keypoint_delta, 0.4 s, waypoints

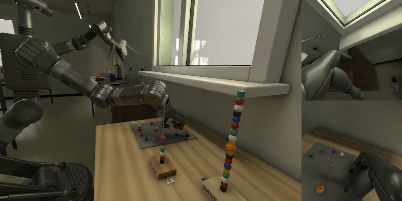R 103 274 569, -7 95 31, 98 1 21, 16, tips 17 25 107, 17 69 107, 6 43 74, -10 40 66, -22 39 59. L -248 -47 1021, 0 100 0, -74 0 -67, 96, tips 15 12 123, 21 -106 124, 4 -106 125, -13 -107 122, -28 -104 102. Camera 315, 0 25 97, 100 -2 0

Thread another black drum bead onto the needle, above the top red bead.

R509509506498501499507500500t500500500m500500500r500500500l500500500 L500500500500500500500500500
